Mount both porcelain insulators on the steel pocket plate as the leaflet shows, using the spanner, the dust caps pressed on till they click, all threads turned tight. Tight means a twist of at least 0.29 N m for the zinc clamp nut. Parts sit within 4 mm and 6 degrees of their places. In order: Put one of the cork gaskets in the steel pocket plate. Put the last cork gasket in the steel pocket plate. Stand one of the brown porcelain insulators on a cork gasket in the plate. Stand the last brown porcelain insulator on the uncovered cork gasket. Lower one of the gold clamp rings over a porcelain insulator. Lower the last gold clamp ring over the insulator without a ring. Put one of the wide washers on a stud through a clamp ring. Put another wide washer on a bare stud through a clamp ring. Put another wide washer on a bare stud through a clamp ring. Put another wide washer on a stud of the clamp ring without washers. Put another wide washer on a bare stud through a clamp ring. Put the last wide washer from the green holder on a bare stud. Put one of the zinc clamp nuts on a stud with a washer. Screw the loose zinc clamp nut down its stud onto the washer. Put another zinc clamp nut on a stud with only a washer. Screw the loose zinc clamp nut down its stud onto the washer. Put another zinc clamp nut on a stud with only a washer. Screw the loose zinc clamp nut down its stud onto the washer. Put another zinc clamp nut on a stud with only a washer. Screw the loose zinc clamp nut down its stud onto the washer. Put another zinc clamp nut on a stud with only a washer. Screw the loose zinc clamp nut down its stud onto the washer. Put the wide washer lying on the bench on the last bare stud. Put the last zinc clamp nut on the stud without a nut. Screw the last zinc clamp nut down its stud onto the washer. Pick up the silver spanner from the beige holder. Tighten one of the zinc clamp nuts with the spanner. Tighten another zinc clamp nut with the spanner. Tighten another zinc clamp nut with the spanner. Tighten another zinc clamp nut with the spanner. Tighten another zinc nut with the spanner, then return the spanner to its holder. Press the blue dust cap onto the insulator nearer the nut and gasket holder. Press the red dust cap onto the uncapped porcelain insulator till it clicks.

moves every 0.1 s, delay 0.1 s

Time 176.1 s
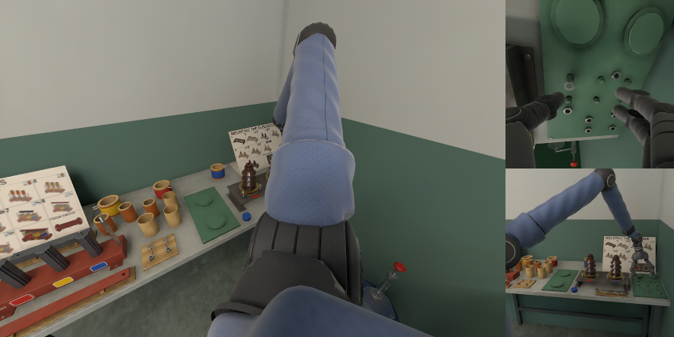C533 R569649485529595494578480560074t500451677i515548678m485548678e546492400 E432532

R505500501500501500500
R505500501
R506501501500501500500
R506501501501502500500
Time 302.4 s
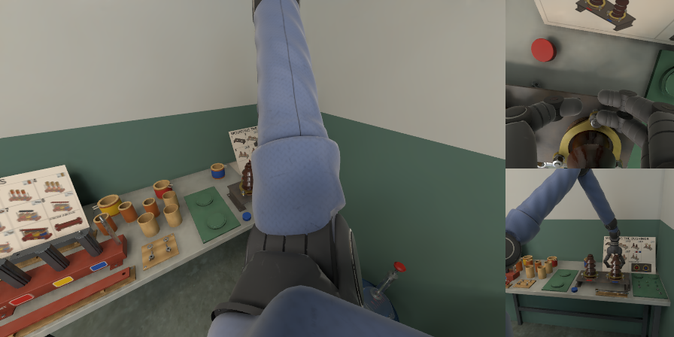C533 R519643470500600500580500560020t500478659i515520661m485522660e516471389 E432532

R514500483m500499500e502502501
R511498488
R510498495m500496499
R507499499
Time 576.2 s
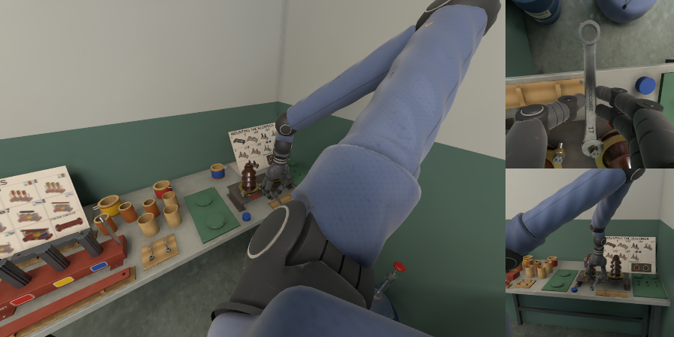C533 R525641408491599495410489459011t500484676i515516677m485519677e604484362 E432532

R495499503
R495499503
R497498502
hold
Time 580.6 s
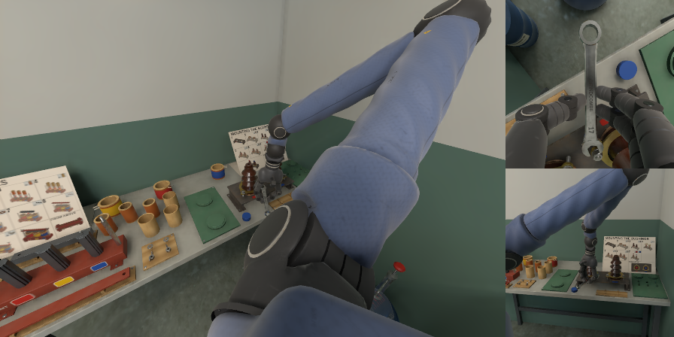C533 R522641403489599498403489481011t500484676i515517677m485519677e606487362 E432532

R531498513500468500500
R523498511500475499500
R514498508501484499500
R506498503501492500500
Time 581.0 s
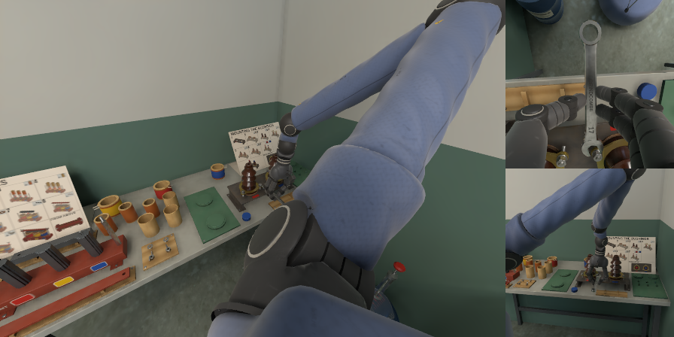C533 R530640407490599495414489451011t500484676i515517677m485519677e606483359 E432532

R501498500500498500500
R499498499500500499500
hold
hold
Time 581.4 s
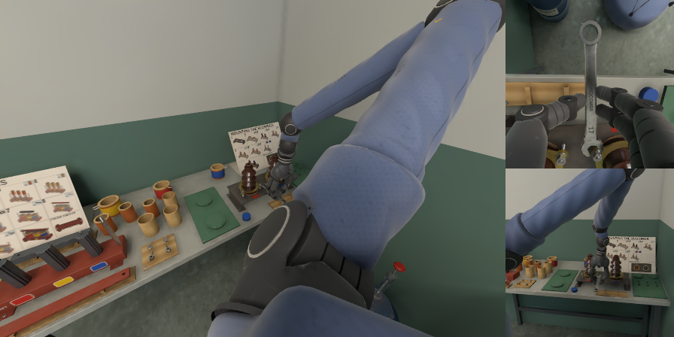C533 R531640408491599495414489449011t500484676i515517677m485519677e606483359 E432532

hold
R497499500500501500500
R495499501
R495499502500501500500
R495498502
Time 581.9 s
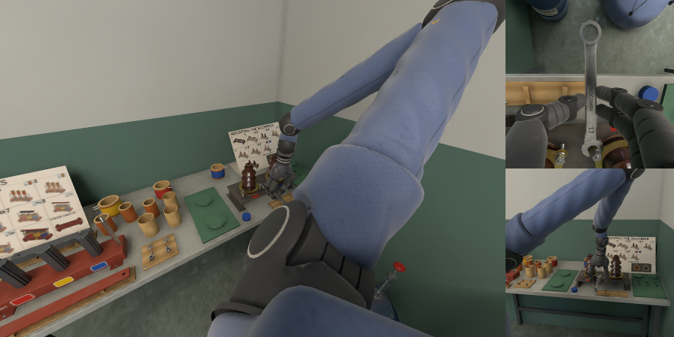C533 R529641408491599495414489450011t500484676i515517677m485519677e605484360 E432532

R496498501
R497498501
R497498501
R496498502
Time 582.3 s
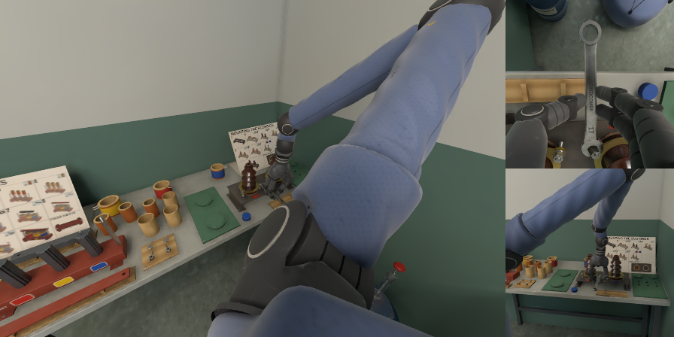C533 R528641409491599495414489451011t500484676i515517677m485519677e604484361 E432532

R496498503
R496499502
R495499502
R495498502
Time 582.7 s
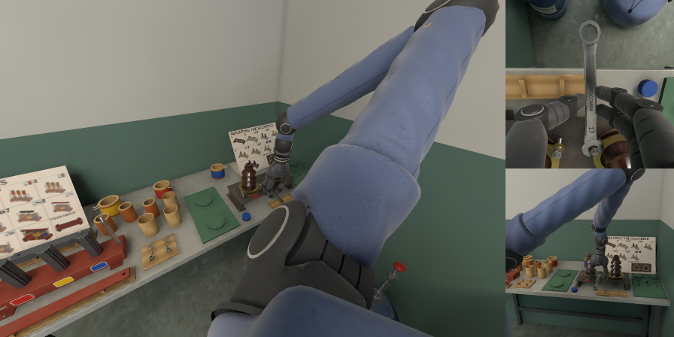C533 R526641411491599495414489451011t500484676i515517677m485519677e603485363 E432532

R497498501
hold
hold
hold
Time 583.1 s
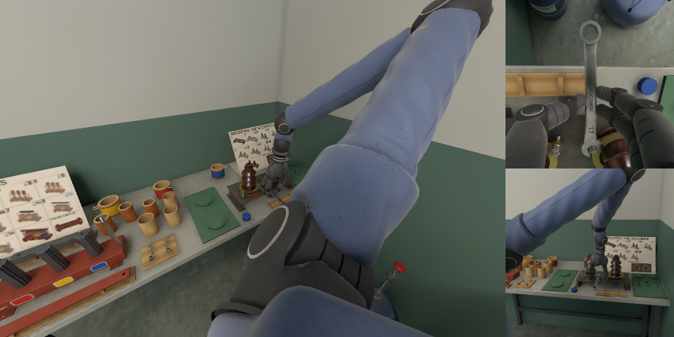C533 R525641411491599495414489451011t500484676i515517677m485519677e603485364 E432532

R495498496500507500500
R490498493500514500500
R488499492500516500500
R488499493500516500500
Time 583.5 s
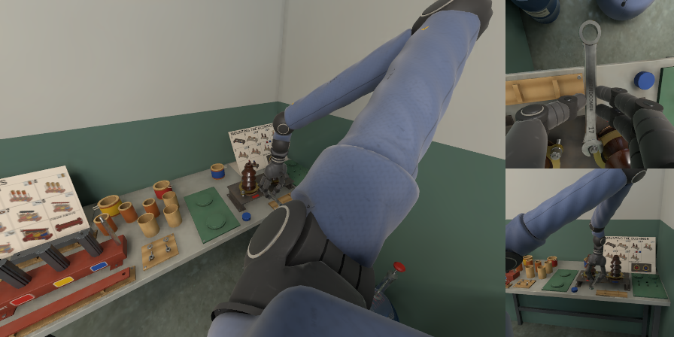C533 R522641409490599496407490466011t500484676i515517677m485519677e604487364 E432532

R487498494500516500500
R486498494500516500500
R486499495500516500500
R487499496499515500500
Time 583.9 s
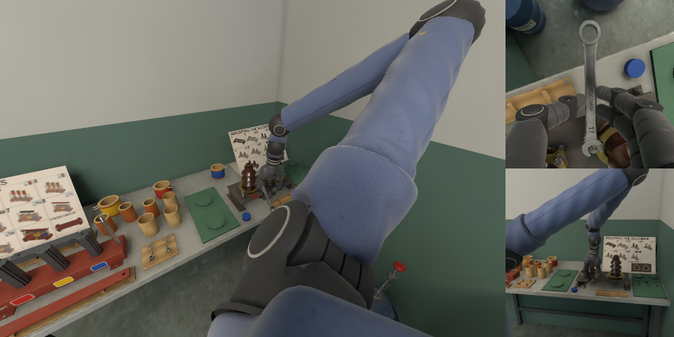C533 R516640407490599499401490490011t500484676i515517677m485519677e604489366 E432532

R492499497500509500500
R497498499500503500500
R500498499
hold
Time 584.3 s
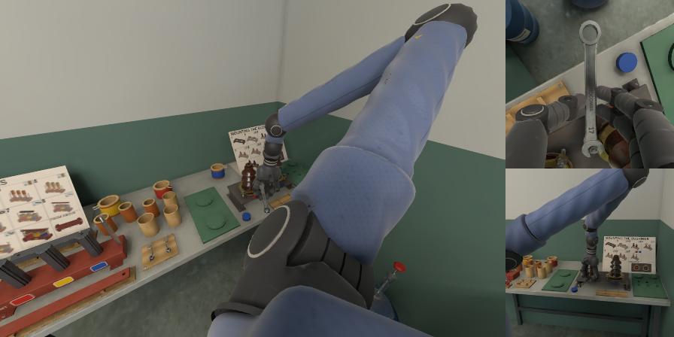C533 R514641406490599499401490498011t500484676i515517677m485520677e603490367 E432532

hold
Rt500526487i500478491
R498498499500502500500
R496498499500504500500
R495498498500505500500
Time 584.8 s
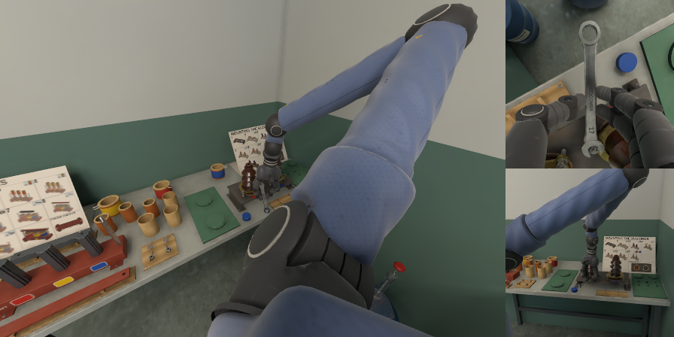C533 R514640406490599499401490501011t500484676i515517678m485519677e603490368 E432532

R495499498500506500500
R495499499500506500500
R495498499500506500500
R495498499500506500500
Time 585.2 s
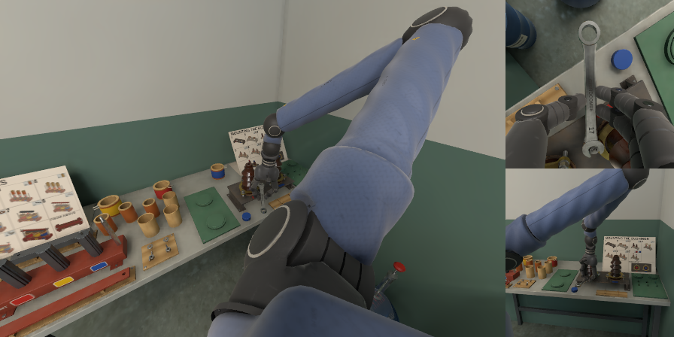C533 R512640406490600500401490510011t500484676i515516678m485520677e603491369 E432532

R495499499500505499500
R495499499500505499500
R495498499500506500500
R495498499500506500500
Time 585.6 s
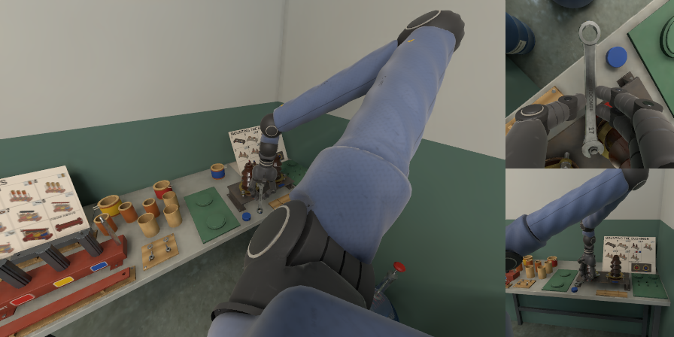C533 R510641406491600501402491517011t500484676i515516678m485519677e602492371 E432532

R495498499500506500500
R494498499500505500500
R494498499500505500500
R495499500500506500500
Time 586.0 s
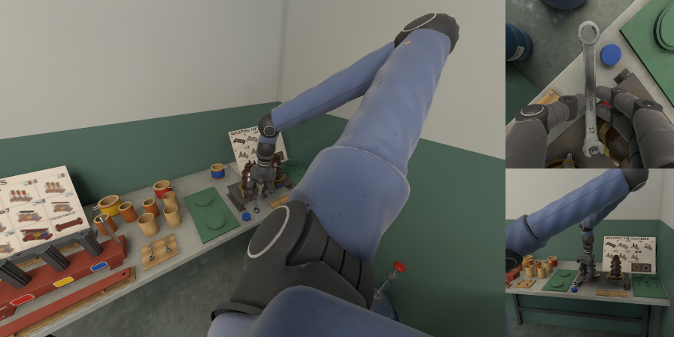C533 R508640406491600502404491525011t500484676i515516678m485519677e600493373 E432532

R495499500500506499500
R495498500500506499500
R495498500500506500500
R495498500500505500500
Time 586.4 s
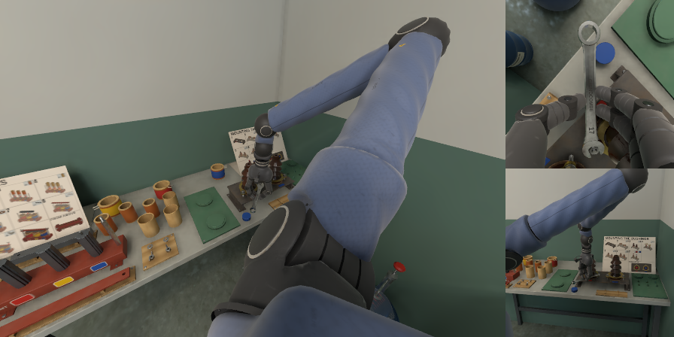C533 R506640406492600502406492534011t500484676i515516678m485519677e599494375 E432532

R495498500500505500500
R495499500500506500500
R495499500500506500500
R495498500500506499500
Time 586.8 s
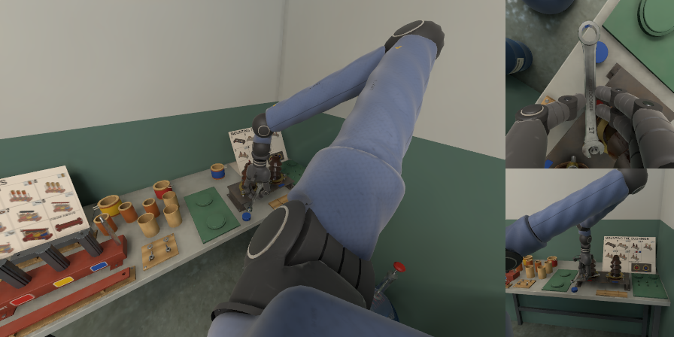C533 R503641407493600503410492542011t500484676i515516678m485519677e598496377 E432532

R495498500500506499500
R495498500500505500500
R496498501500505500500
R497498500500504500500
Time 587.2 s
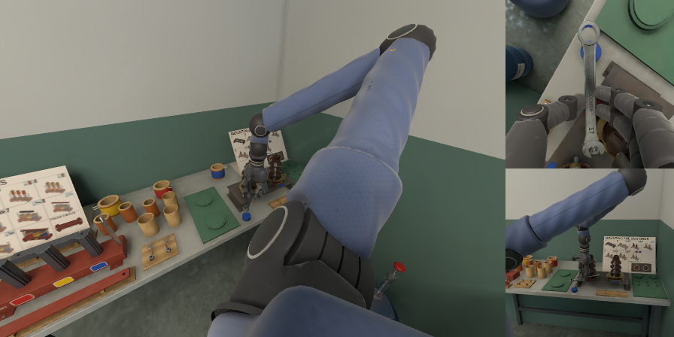C533 R502640407494600503413493549011t500484676i515516678m485519677e596497379 E432532

hold
hold
hold
hold
R502499498501498502500
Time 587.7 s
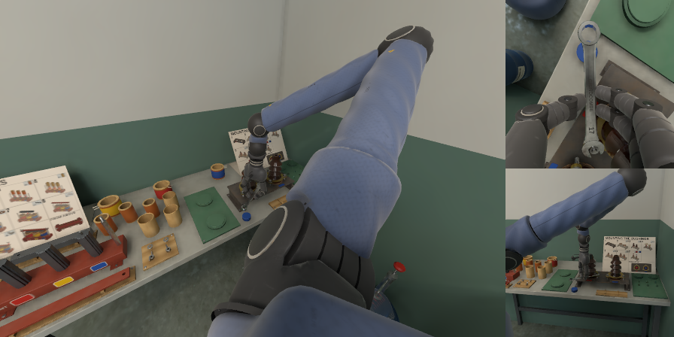C533 R501640408494600503414493551011t500484676i515516678m485519677e596497379 E432532

R504499495502496503500
R502498489
R502498484500497501500
R513498484500486501500
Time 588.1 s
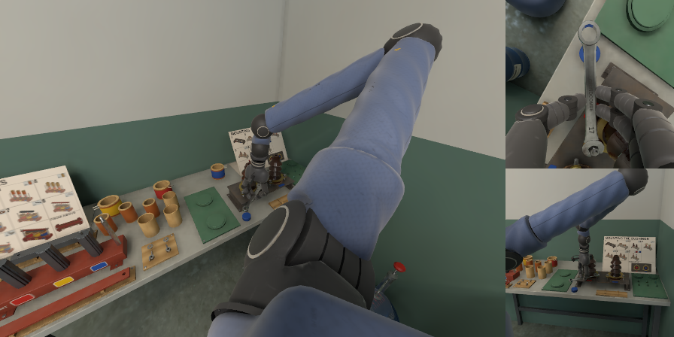C533 R502641405491599505412490547011t500484676i515517678m485519677e599496376 E432532

R526497487500474501500
R534497494500467500500i500478489m500482493e517488475
R537498501500465500500
R536498507500464500500
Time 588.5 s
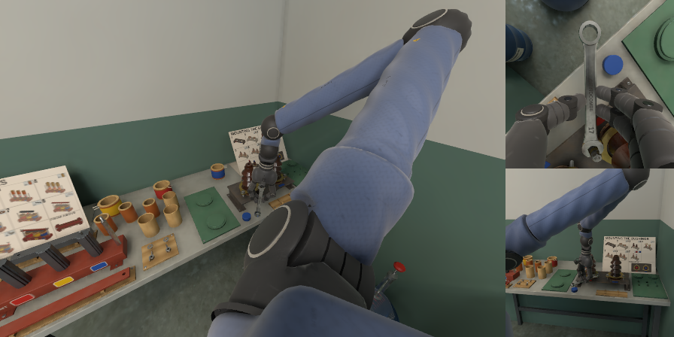C532 R513640401489599501401489508011t500484676i515517677m485519677e606490365 E432532

R536498513501463500500
R532498514501466500500
R523498511500474500500
R514498508500483499500
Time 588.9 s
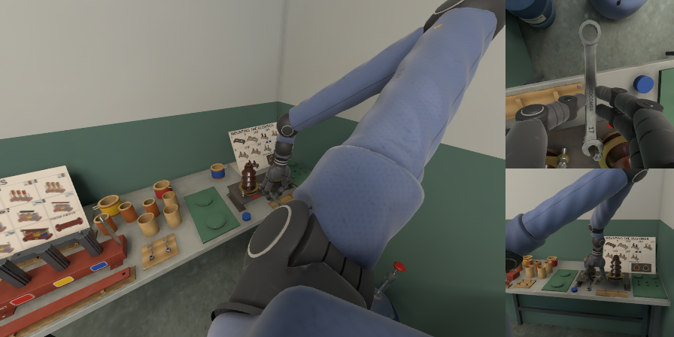C533 R529640407490599495412489454011t500484676i515517677m485519677e607484359 E432532

hold
R501498500
hold
hold
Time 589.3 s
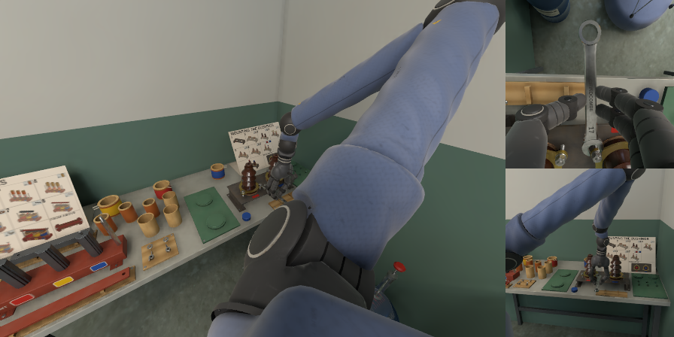C533 R531640408491599494415490448011t500484676i515517677m485519677e606484359 E432532

R499499500
R497499502500499500500
R496498503
R495498502
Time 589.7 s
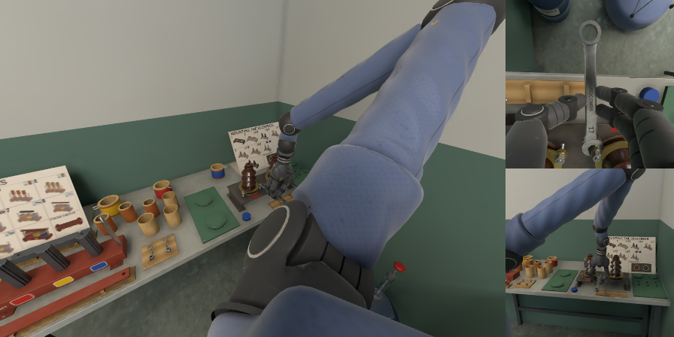C533 R530640409491599494415490448011t500484676i515517677m485519677e605484360 E432532

R496498501
R497498501
R497498502
R496498502
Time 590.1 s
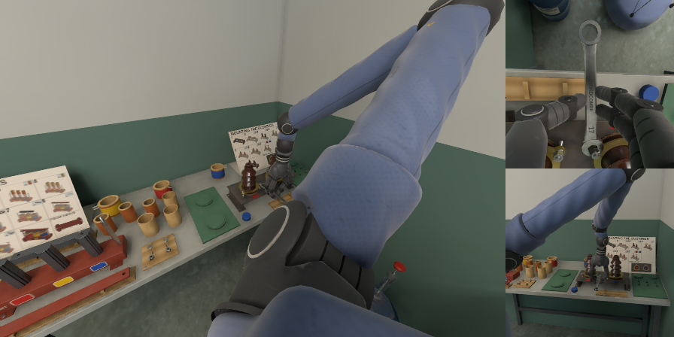C533 R528640410491599494415490448011t500484676i515517677m485520677e604484362 E432532

R496498502
R496499502
R495499502
R495498502
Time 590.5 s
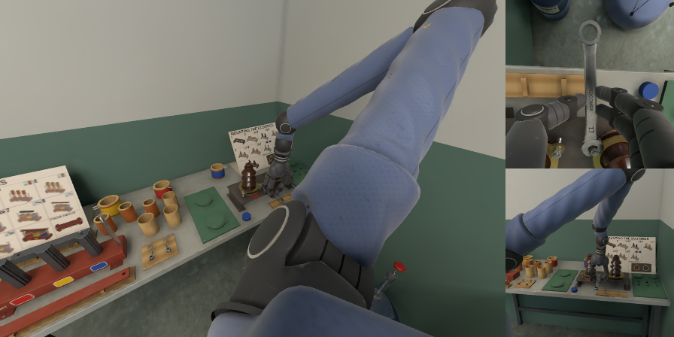C533 R527640411492599494415490448011t500484676i515517677m485519677e603485363 E432532

R496498502
hold
hold
hold
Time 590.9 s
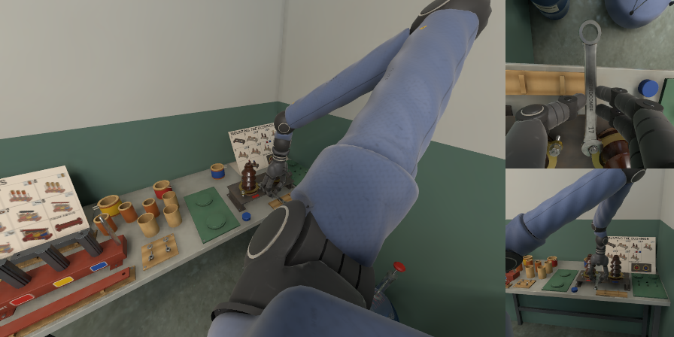C533 R526640412492599494415490448011t500484676i515517677m485519677e603486364 E432532

hold
R499498499500501501500
R498498498501503500500
R497498496501505500500
R495498496500506500500
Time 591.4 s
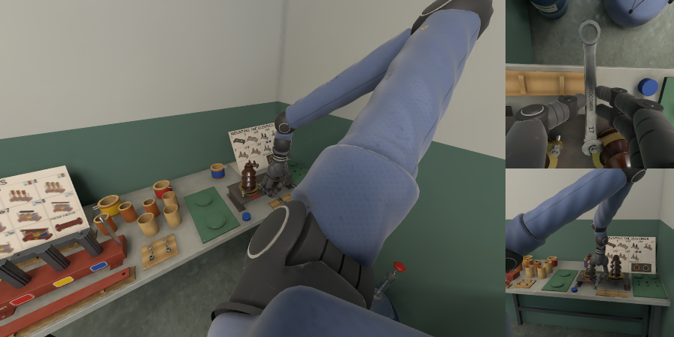C533 R525640411491599495413490451011t500484676i515516677m485520677e604486364 E432532

R495498496500505500500
R495498496500505500500
R495498496500506500500
R495499496500506500500
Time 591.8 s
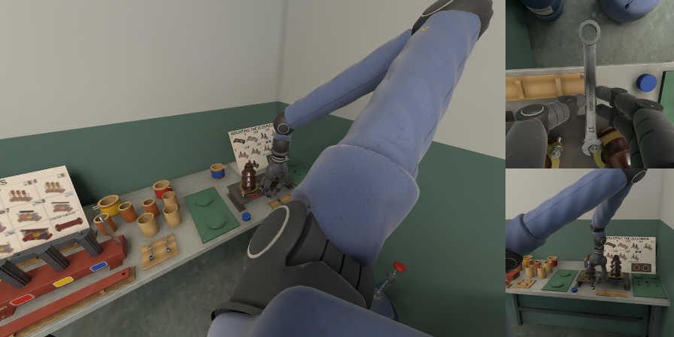C533 R524640410491600496410490458011t500484676i515516677m485520677e604486364 E432532

R495499496500506500500
R495498496500506500500
R495498497500505500500
R495498497500505500500
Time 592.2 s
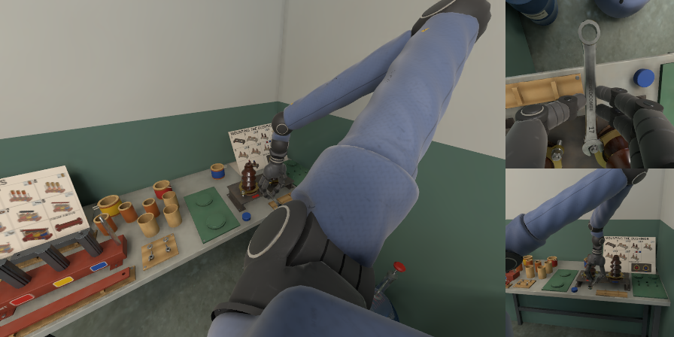C533 R522640409491600497406491467011t500484676i515516677m485520677e604487364 E432532

R495498496500506500500
R494499496500506500500
R494499497500506500500
R495498497500506500500
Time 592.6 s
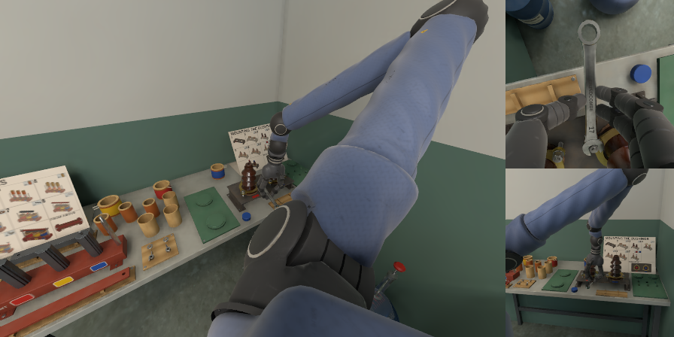C533 R520640408491600498403491475011t500484676i515516677m485520677e604488365 E432532

R495498497500505500500
R495499497500505499500
R495499497500506499500
R494498497500506500500
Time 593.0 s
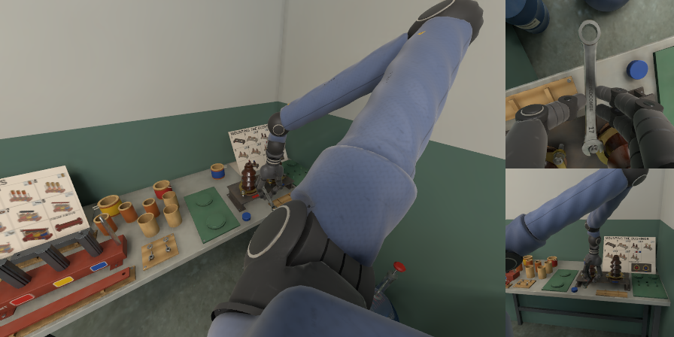C533 R518640407492600499402492482011t500484676i515516677m485520677e603489367 E432532

R494498497500506500500
R495498498500505500500
R495498498500505500500
R495498498500506500500
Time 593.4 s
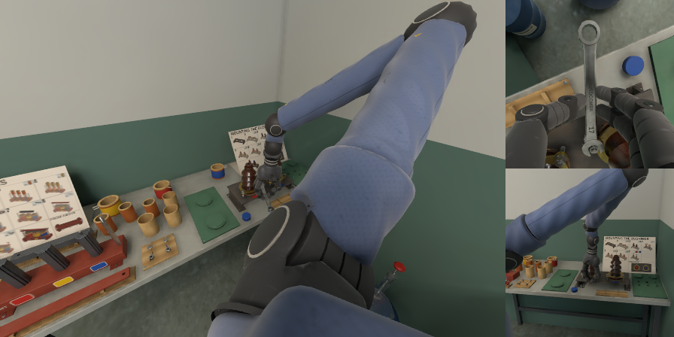C533 R516640407492600499401492491011t500484676i515516677m485520677e602489368 E432532

R495499498500506500500
R494499498500506500500
R494498498500505500500
R494498498500505500500
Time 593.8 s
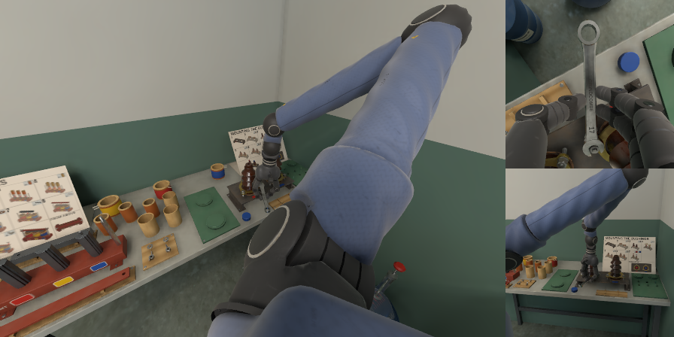C533 R514640406493600500400493501011t500484676i515516677m485520677e602490369 E432532

R494498498500506500500
R495499498500506500500
R495499499500506500500
R494498499500506500500
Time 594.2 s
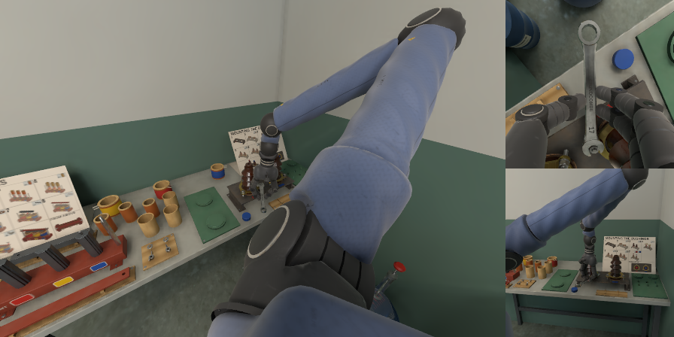C533 R512640406493600501401493509011t500484676i515516677m485520677e601491371 E432532

R494498499500505500500
R495498499500505500500
R495498499500506500500
R494498499500506500500
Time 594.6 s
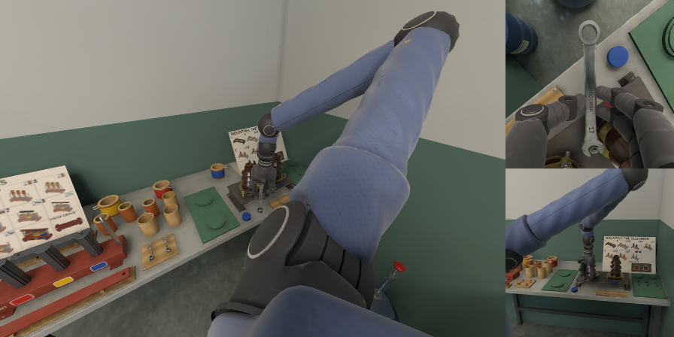C533 R510640406493600501402493517011t500484676i515516677m485520677e600492372 E432532

R494499499500506500500
R494499499500506500500
R494498500500506500500
R495498500500505500500
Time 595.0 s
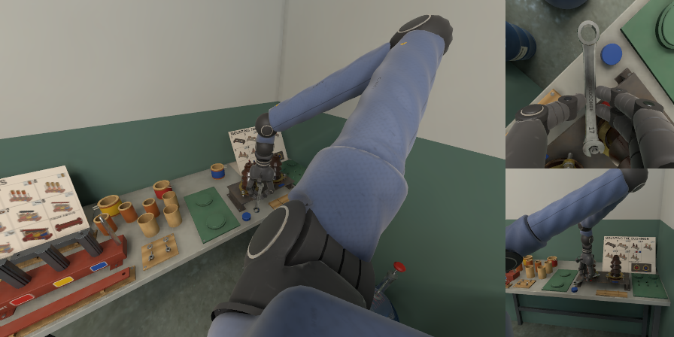C533 R508640406494600502404494526011t500484676i515516677m485520677e599494374 E432532

R495498499500505500500
R495498500500506500500
R494499500500506500500
R494499500500506500500
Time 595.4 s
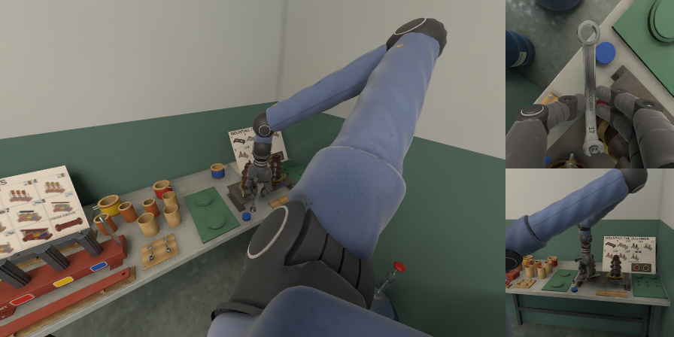C533 R506640406494600502406494534011t500484676i515516677m485520677e598495376 E432532

R494498500500506500500
R495498500500506501500
R495499500500506501500
R495498500500505500500
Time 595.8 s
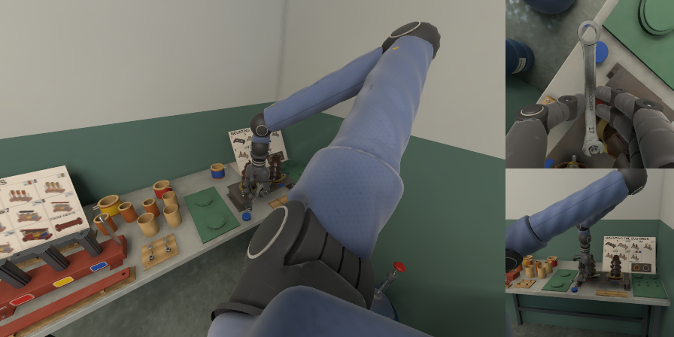C533 R504640407494600503410493542011t500484676i515516677m485520677e597496377 E432532

R495498501500505500500
R494499501500506500500
R495498501500505500500
R497498500500503500500
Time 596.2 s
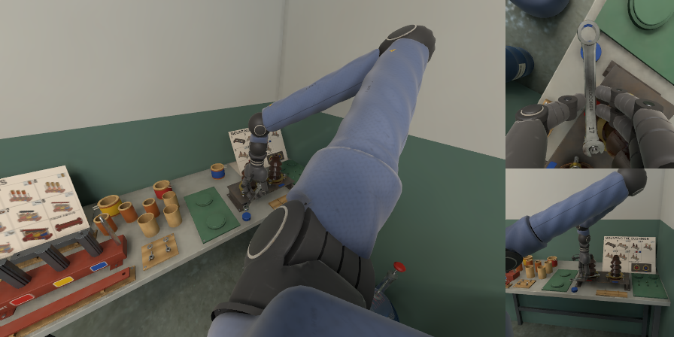C533 R501640408495600503414494550011t500484676i515516677m485520677e596497379 E432532

hold
hold
hold
hold
